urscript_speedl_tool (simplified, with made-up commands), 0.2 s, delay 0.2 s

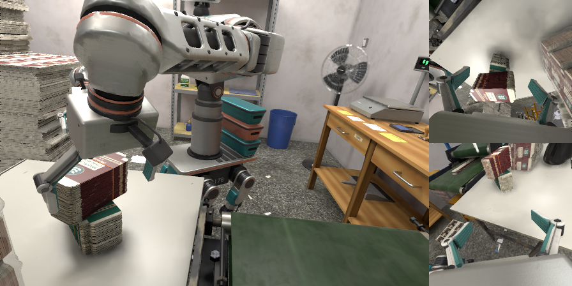R -381 305 764, 41 50 -76, -88 0 -48, 144. L -164 250 352, -25 93 27, -74 0 -68, 144. Camera 413, 3 38 92, 100 -9 0

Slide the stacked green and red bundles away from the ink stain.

halt
